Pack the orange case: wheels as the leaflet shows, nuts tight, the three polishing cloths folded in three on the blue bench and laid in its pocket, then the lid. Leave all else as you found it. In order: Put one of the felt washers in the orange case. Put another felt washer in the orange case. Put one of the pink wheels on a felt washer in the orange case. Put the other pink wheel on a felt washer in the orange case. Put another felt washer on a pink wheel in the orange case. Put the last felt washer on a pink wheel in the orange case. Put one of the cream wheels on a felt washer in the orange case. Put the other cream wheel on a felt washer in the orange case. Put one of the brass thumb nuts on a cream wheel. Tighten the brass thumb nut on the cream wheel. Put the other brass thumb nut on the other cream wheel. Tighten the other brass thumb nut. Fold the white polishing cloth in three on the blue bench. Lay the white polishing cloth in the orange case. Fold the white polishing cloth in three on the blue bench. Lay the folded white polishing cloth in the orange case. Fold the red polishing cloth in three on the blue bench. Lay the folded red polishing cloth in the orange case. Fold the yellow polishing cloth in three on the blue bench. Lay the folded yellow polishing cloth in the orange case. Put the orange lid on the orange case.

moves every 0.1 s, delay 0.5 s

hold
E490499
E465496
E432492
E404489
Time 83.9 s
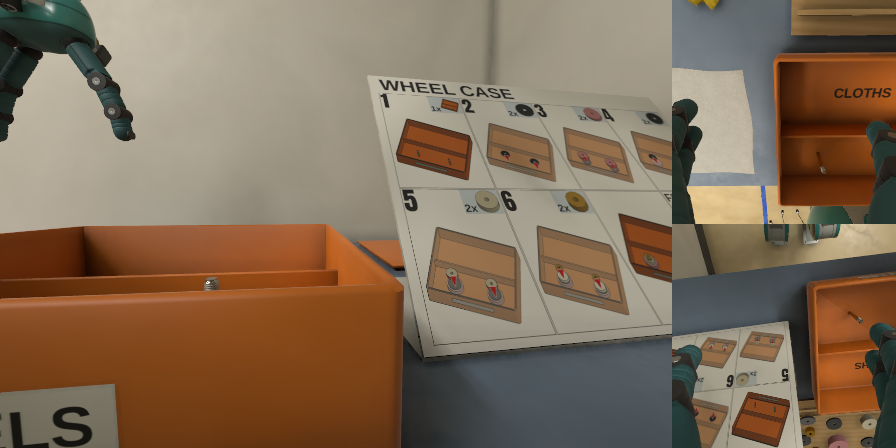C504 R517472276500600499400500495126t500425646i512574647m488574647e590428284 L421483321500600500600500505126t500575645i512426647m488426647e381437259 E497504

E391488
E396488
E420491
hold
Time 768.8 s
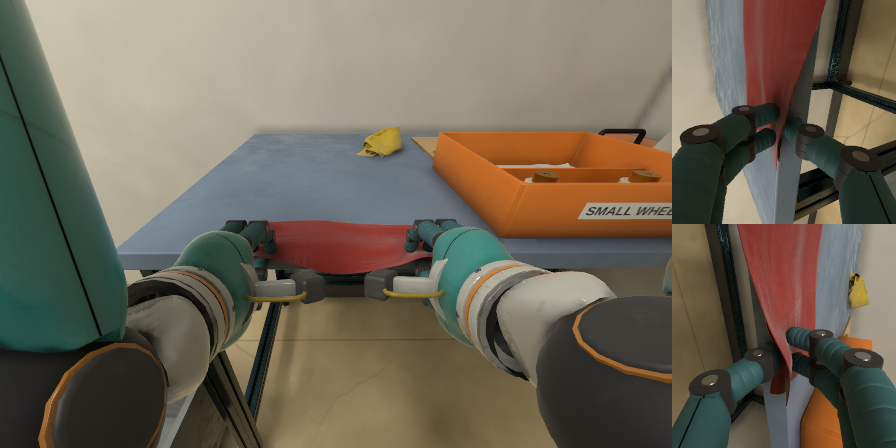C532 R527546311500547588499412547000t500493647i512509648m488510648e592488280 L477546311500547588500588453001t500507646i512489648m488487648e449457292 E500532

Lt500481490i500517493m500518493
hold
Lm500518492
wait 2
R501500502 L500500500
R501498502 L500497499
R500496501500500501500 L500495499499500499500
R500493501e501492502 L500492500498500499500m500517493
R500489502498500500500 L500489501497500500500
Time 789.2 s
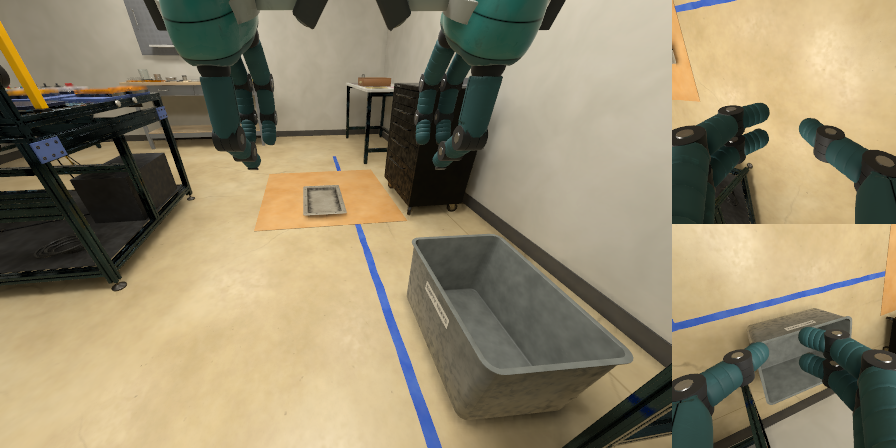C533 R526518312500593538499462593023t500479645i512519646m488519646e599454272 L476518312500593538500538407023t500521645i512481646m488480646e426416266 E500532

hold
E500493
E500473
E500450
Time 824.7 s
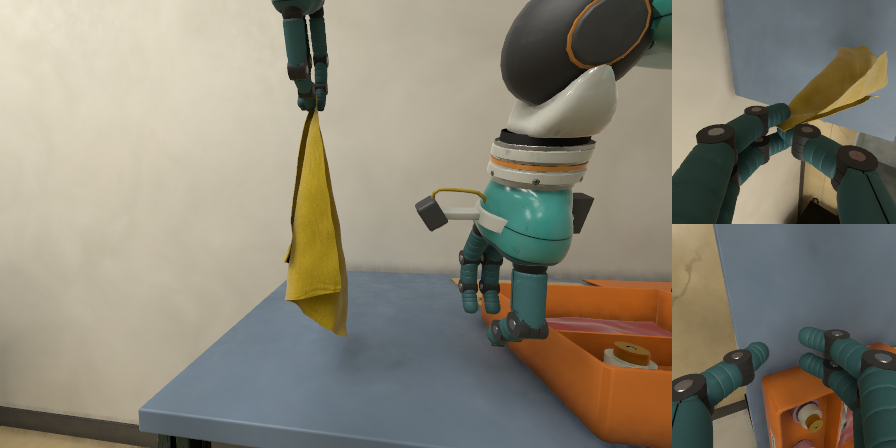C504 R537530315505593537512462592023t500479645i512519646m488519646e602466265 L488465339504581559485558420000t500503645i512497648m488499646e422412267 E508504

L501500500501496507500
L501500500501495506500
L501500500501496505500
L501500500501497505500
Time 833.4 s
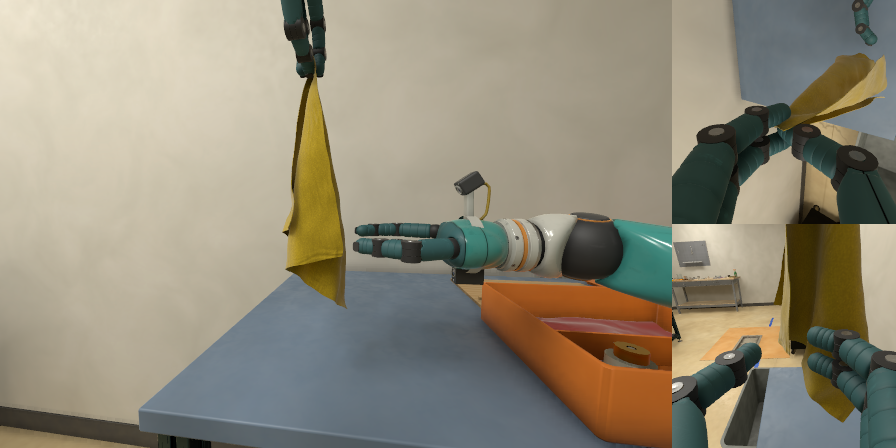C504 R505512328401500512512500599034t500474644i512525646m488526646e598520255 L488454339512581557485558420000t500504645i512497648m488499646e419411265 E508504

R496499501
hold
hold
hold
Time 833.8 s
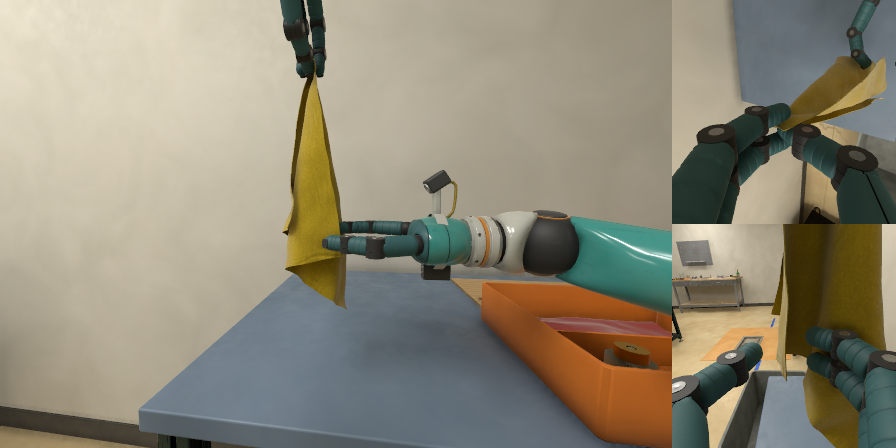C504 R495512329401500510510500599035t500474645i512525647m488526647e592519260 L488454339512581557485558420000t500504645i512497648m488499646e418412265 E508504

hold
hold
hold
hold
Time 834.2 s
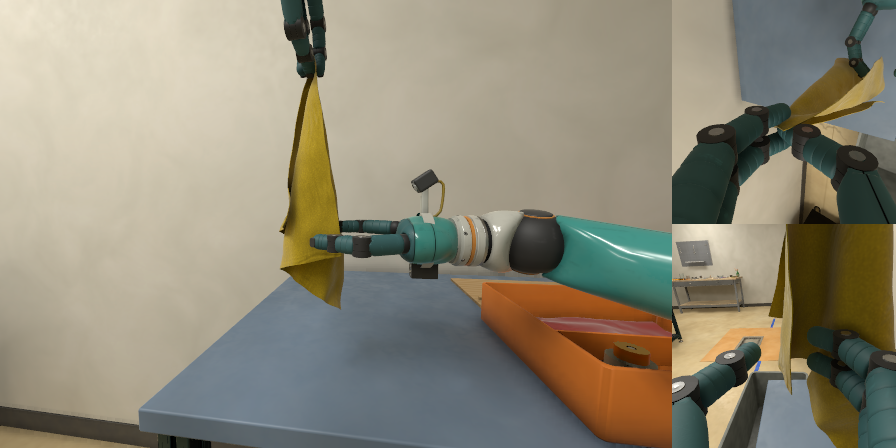C504 R494511329401500511511500599036t500473646i512526647m488526647e592519261 L488453339512581557485558420000t500504645i512497648m488499646e418411265 E508504

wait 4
Rt500503500i500496500m500496500
Rt500505500i500495500m500495500
Rt500505500i500495500m500495500
Rt500505500i500495500m500495500
Rt500505500i500495500m500495500
Rt500505500i500495500m500495500
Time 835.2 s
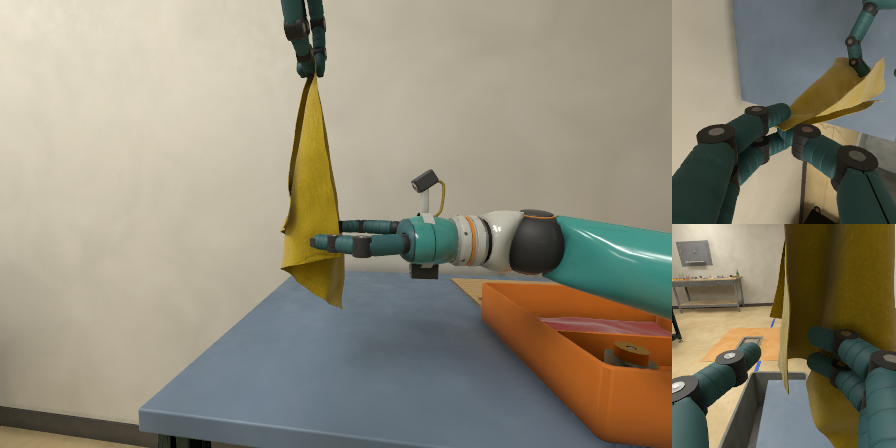C504 R494511329401500511511500599035t500474646i512525647m488525647e592519261 L488454339512581557485558420000t500504645i512497648m488499646e418412265 E508504

Rt500505500i500495500m500495500
Rt500505500i500495500m500495500
Rt500505500i500495500m500495500
Rt500505500i500495500m500495500
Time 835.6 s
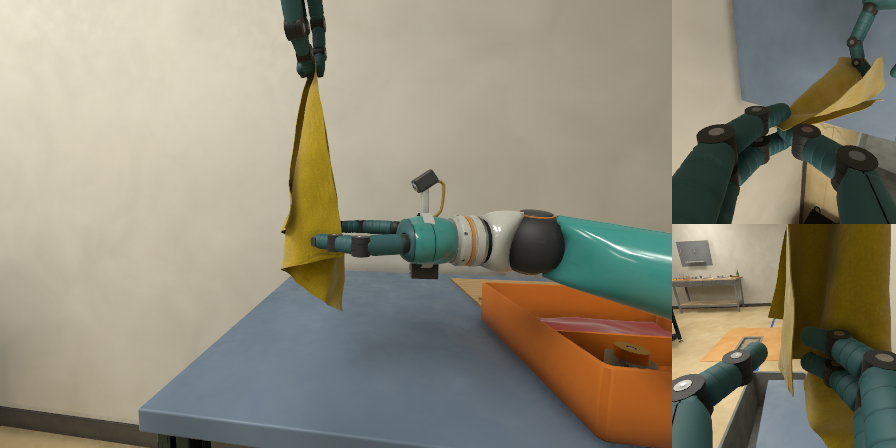C504 R494511329401500511511500599022t500480646i512519647m488519647e592519261 L488454339512581557485558420000t500504645i512497648m488499646e418412265 E508504

Rt500505500i500494500m500494500
Rt500505500i500494500m500494500
Rt500505500i500494500m500494500
Rt500501500i500499500m500499500
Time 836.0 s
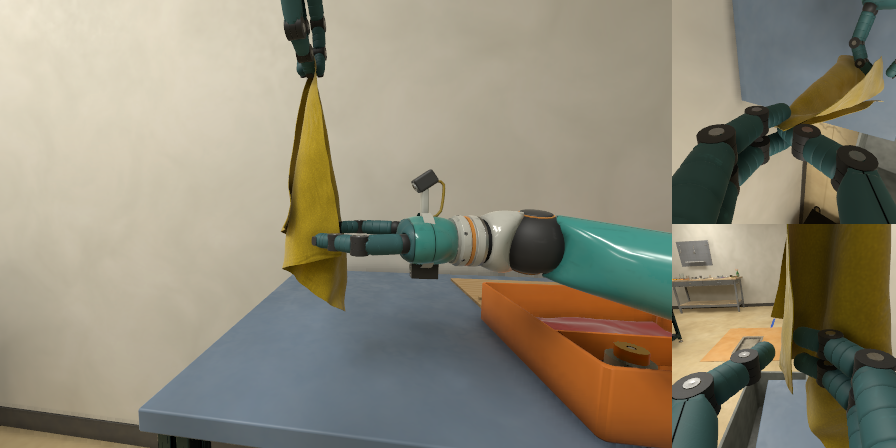C504 R494511329401500511511500599012t500485646i512514647m488514647e592519261 L488453339512581557485558420000t500504645i512497648m488499646e418412265 E508504

Rt500506498i500495498m500495498
Rt500512494i500490495m500490495
Rt500516492i500487494m500487494
hold
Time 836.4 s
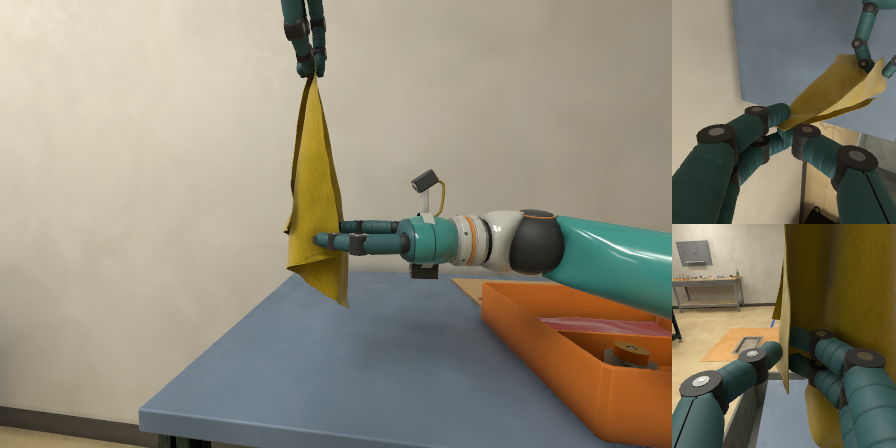C504 R494511329401500511511500599000t500492646i512507647m488507647e592519261 L488454339512581557485558420000t500504645i512497648m488499646e418411265 E508504

hold
hold
hold
hold
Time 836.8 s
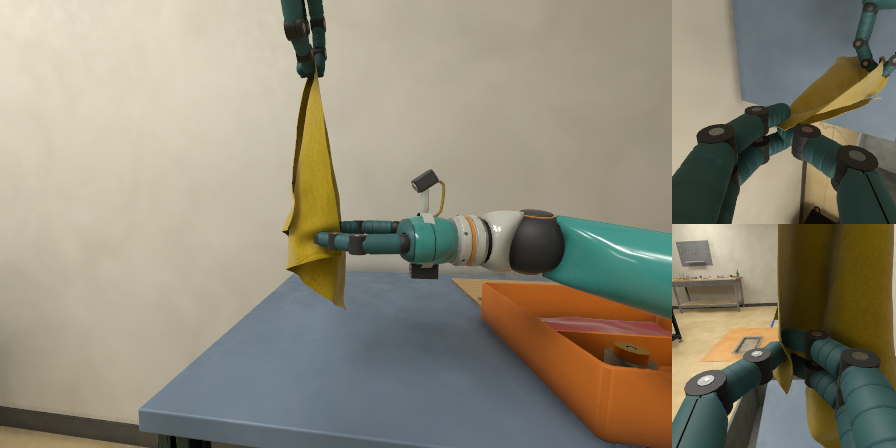C504 R494511329401500511511500599000t500494645i512505646m488505646e592519261 L488454339512581557485558420000t500504645i512497648m488499646e418412265 E508504

hold
hold
hold
hold
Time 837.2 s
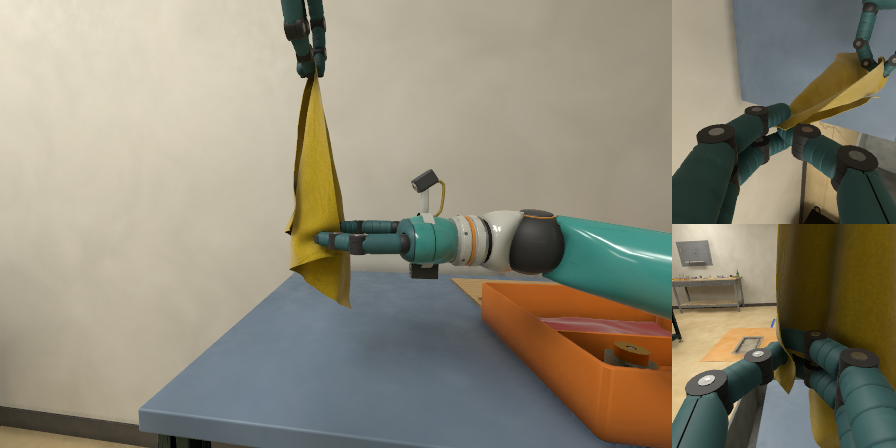C504 R494511329401500511511500599000t500495645i512504646m488505646e592519261 L488454339512581557485558420000t500504645i512497648m488499646e418412265 E508504

hold
hold
hold
hold
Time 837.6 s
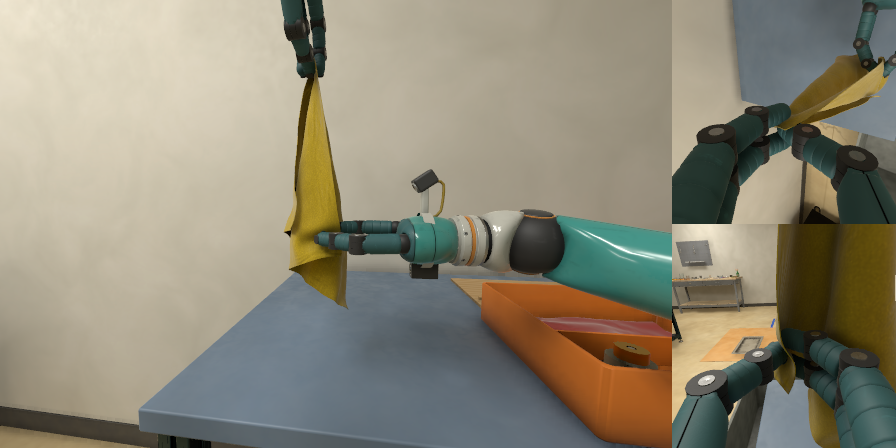C504 R494511329401500511511500599000t500495645i512504646m488505646e592519261 L488454339512581557485558420000t500504645i512497648m488499646e418412265 E508504

hold
hold
R502499500500500499500
R503498500500500497500 L499501500
R505497500501501496500 L499502500499500500500
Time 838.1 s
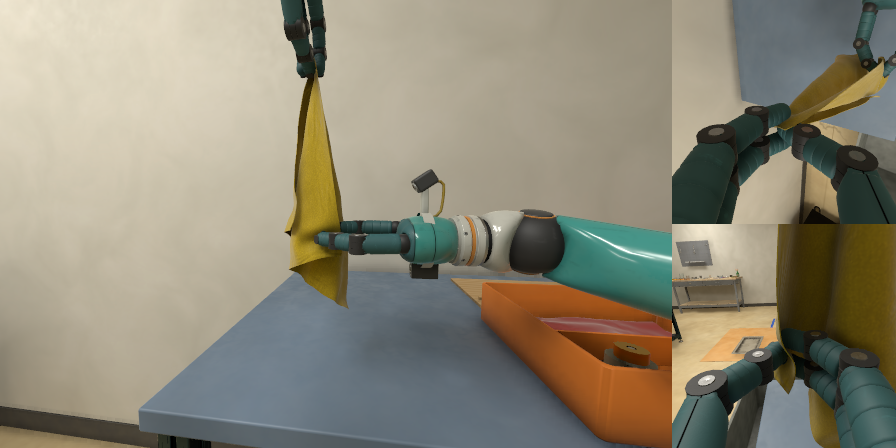C504 R494511329401500511511500599000t500495645i512504646m488505646e592519261 L488454339512581557485558420000t500504645i512497648m488499646e418412265 E508504

R506496500501501495500 L499502501
R507495499501501494500 L500502501499499500500
R509494499501502493500 L500503500499499500500
R511493499501502492500 L499504500498499501500
R512492500501502491500 L499504500
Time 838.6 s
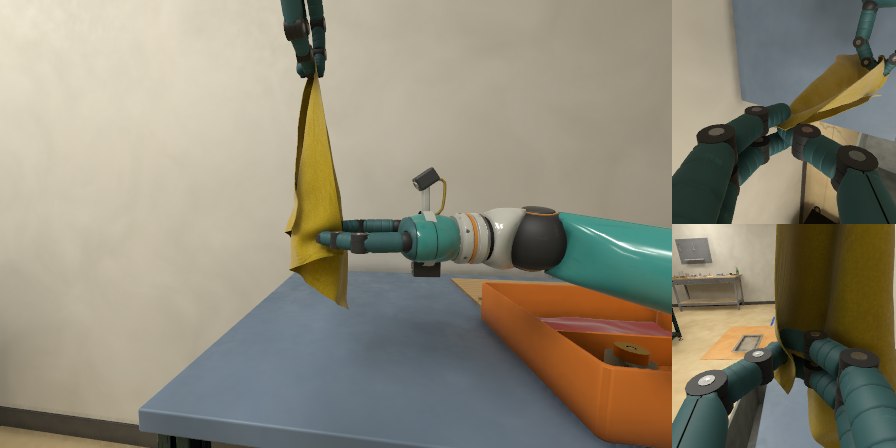C504 R495511329401502511511499599000t500495645i512504646m488505646e593518261 L488454339512581557485559420000t500504645i512497648m488499646e418412265 E508504

R513492500501503490500 L499505501499499500500
R514491499501503489500 L499506501498499500500
R515490499501503488500 L499506501
R516489500502504487500 L499506501499500501500
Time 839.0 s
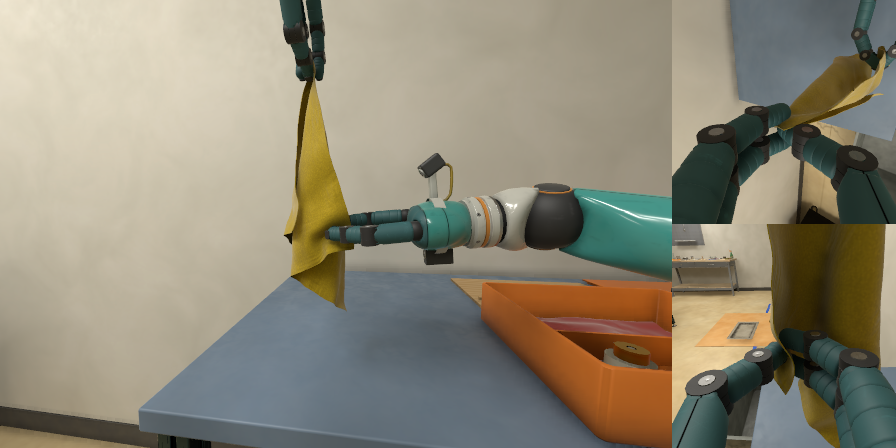C504 R499509329402512513513496599000t500495645i512504646m488505646e599510261 L488455339512582556485557419000t500504645i512497648m488499646e419412266 E508504

R517490499502504486500e514463497 L498507500499499501500
R517490499501503486500e511464497 L499507500499499500500
R517489500501503486500e508467497 L499507501499500500500
R516489500502503487500e506469496 L499507501499500500500
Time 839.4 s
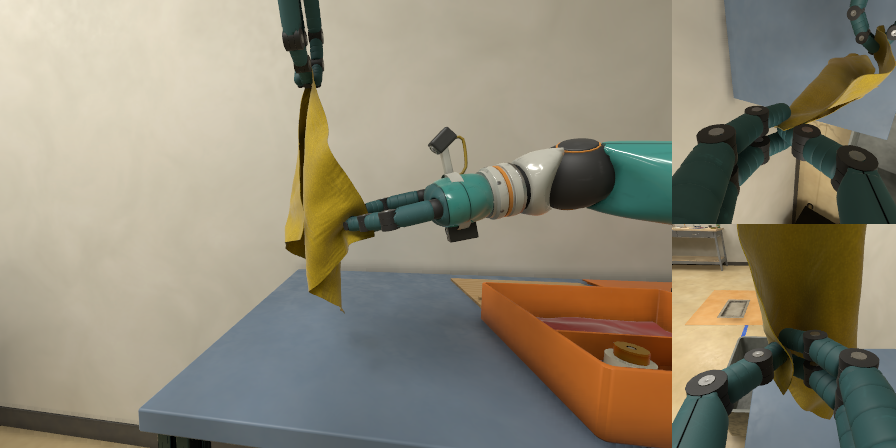C504 R504506329405525517516493598000t500495645i512504646m488504646e604502260 L487457340510584554486555418000t500504645i512497648m488499646e419413267 E508504

R516489500502503487500e504471496 L499508500499499500500
R517488500501504486500 L499508500499499500500
R517489500501504486500 L499509501498500500500
R516489501502503487500 L499510501
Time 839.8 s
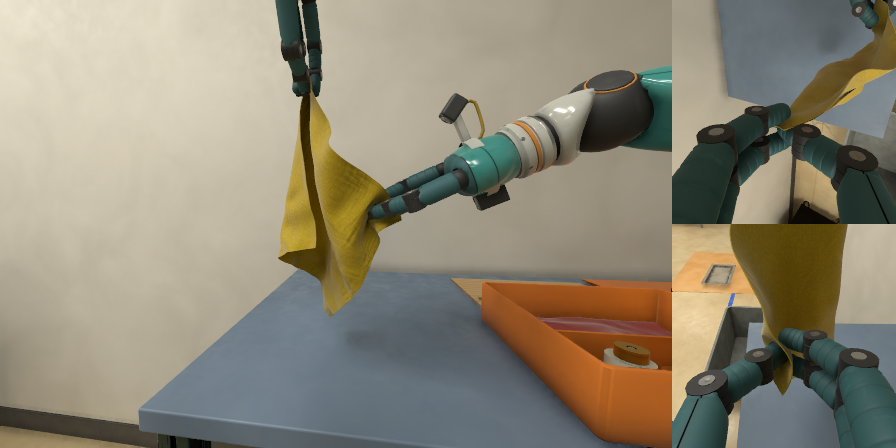C504 R512501329414545523519486597000t500495645i512504646m488504646e611484259 L487460340509585552487553416000t500504645i512497648m488499646e419413268 E508504

R516489501502503487500 L500509500499499500500
R516489501501504486500 L500509500
R516489501501504486500 L500510500
R515491501502504487500 L499510501499500501500
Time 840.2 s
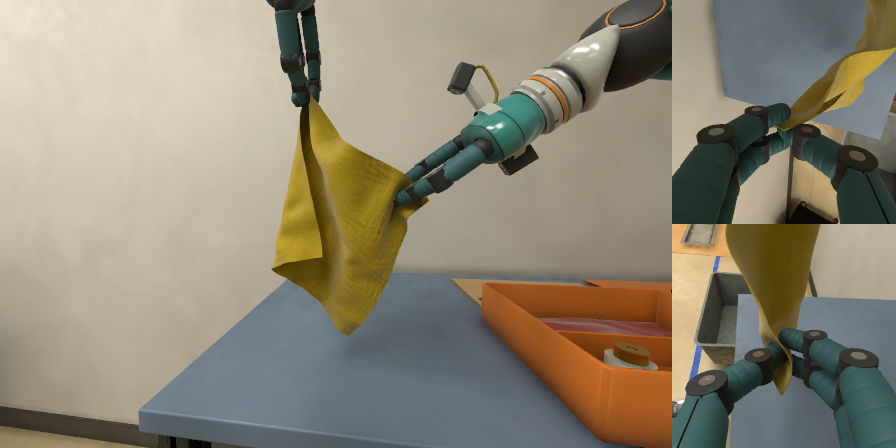C504 R525496324424559528520480596000t500495644i512504646m488504646e618473252 L492462335508585551487552416000t500504645i512497648m488499646e425412263 E508504

R513492501502504487500 L498511501e502500501
R511493501501503486500 L499512500
R509494501501503486500 L500511500
R507495502502504486500 L499511501499499500500
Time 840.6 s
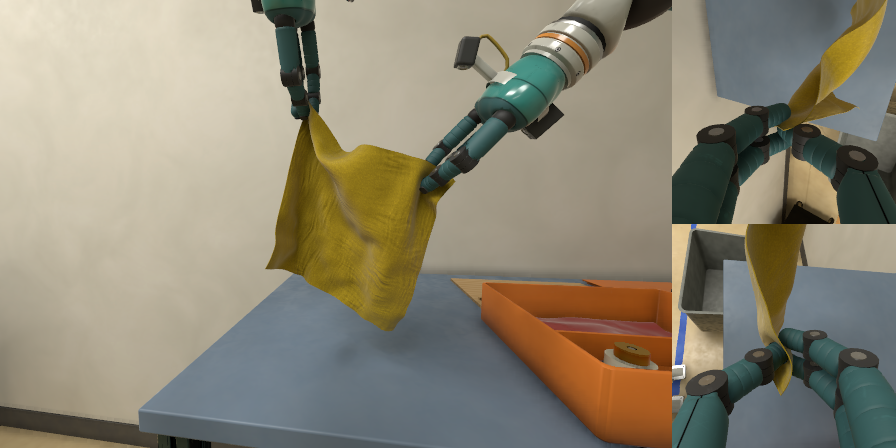C504 R533491325442574534521473594000t500495644i512504646m488504646e617461251 L492467335508586550488550415000t500504645i512497648m488499646e425414265 E508504

R506496502502504487500 L499512501
R506496502502503487500 L500512500499500500500
R505497502501503487500 L500512500499500500500
R504498502501503488500 L499511500
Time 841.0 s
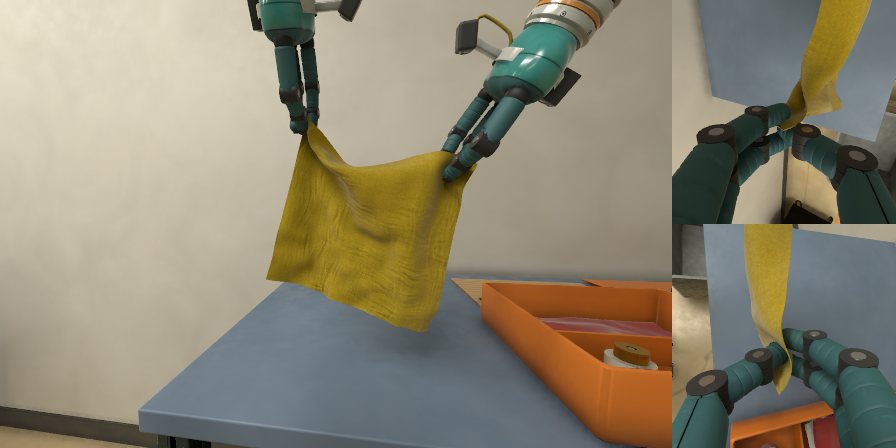C504 R539488326460583539519466592000t500495644i512504646m488504646e615454252 L491471335507587549487550414000t500504645i512497648m488499646e425414265 E508504

R504498502501503489500 L499510501
R504498502501503490500 L500509501
R504498502501503492500 L500508500499499500500
R503498501501502493500 L500507500
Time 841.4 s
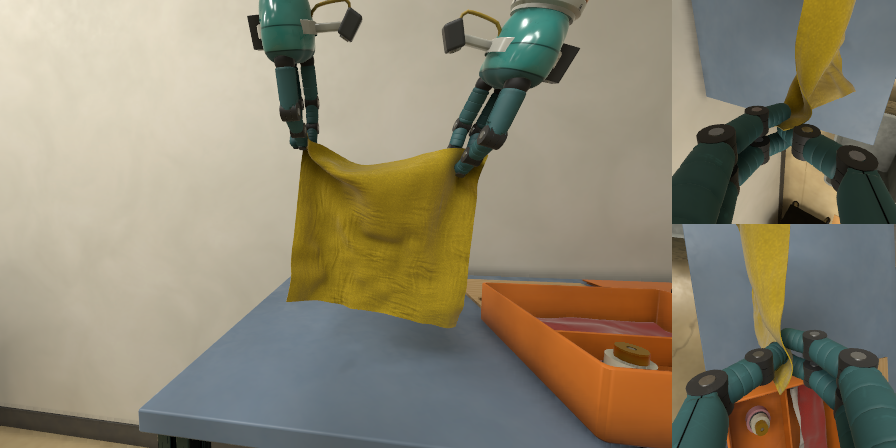C504 R542486327477587542517461590000t500495644i512504646m488504646e611450253 L491476335507588548488548413000t500504645i512497648m488499646e425415267 E508504

R503499501501501494500 L500506500
R502499501501501495500e495493500 L500505500
R502500500501501496500 L499503500
R501499500500501497500 L499502500
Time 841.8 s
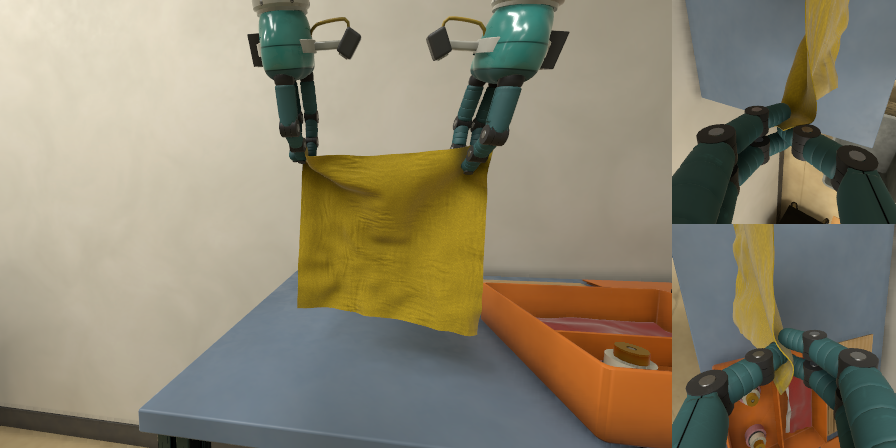C504 R545485328494589545514457589000t500495644i512504646m488504646e606446256 L491481335507588547488548413000t500504645i512497648m488499646e425417268 E508504

L500502500
R500500500500500499500
hold
hold
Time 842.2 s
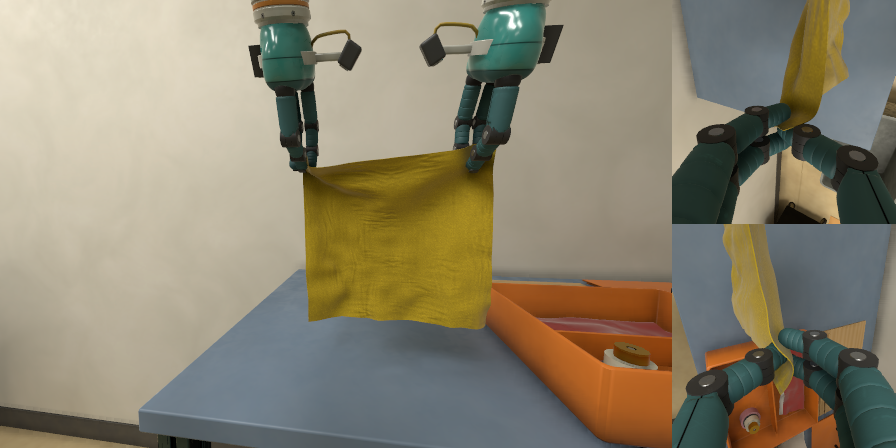C504 R546485328503589546512454588000t500495644i512504646m488504646e604443256 L491483335506588547489547413000t500504645i512497648m488499646e425418269 E508504

hold
hold
E494508
E481527
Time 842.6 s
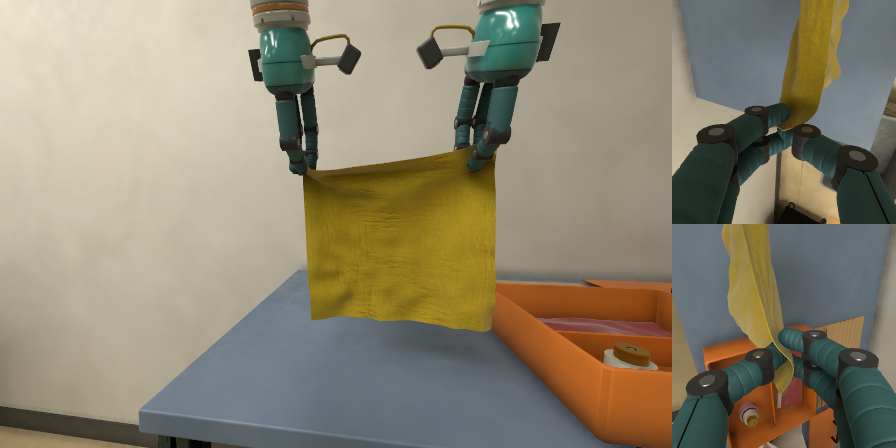C504 R547485328506589546511453588000t500495644i512504646m488504646e603442257 L491484335506588547489547413000t500504645i512497648m488499646e425418269 E508504

E469546
E468548
E478534
hold
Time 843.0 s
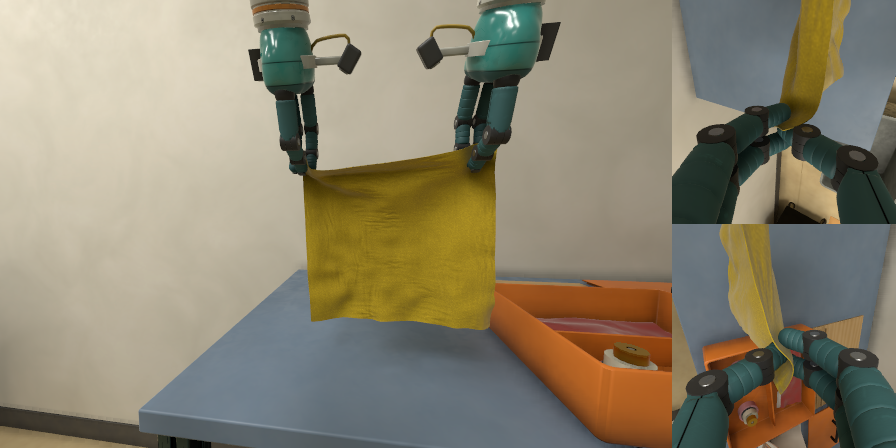C504 R547485328506588546511453588000t500495644i512504646m488504646e603442257 L491484335506588547489547413000t500504645i512497648m488499646e425418269 E508504

hold
hold
hold
hold
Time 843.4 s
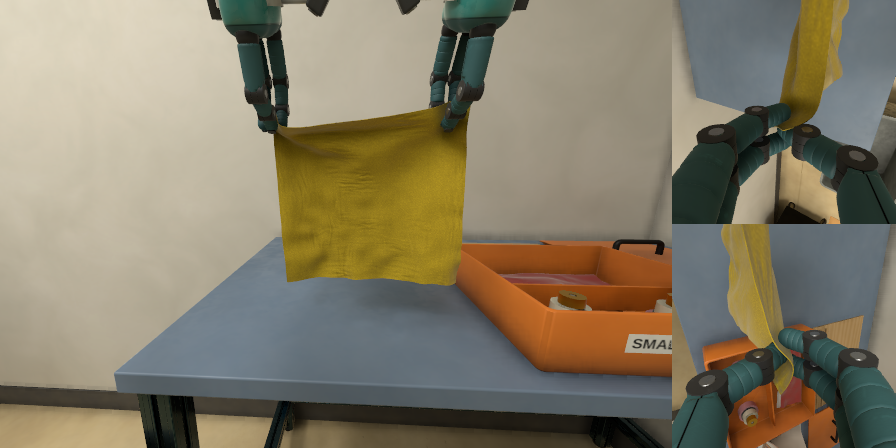C511 R535481333502588547504453588000t500495644i512504646m488504646e596439266 L479480336503588547496547412000t500504645i512497648m488499646e418414265 E502513

hold
hold
hold
hold
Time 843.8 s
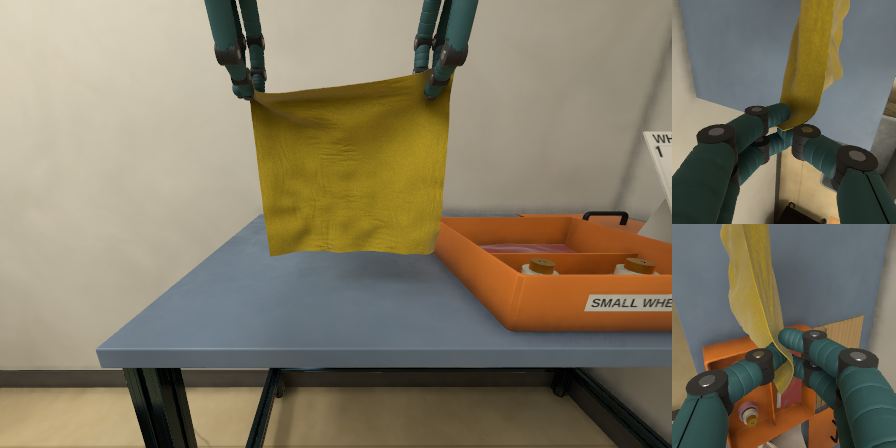C516 R530482335501588547500453588000t500495644i512504646m488504646e594439271 L474481336501588547499547412000t500504645i512497648m488499646e416415262 E500516

R500502500 L500502500
R500505501 L500505501
R500508501 L500508501
R500509500 L500509500
R501511500 L499511500e502500501
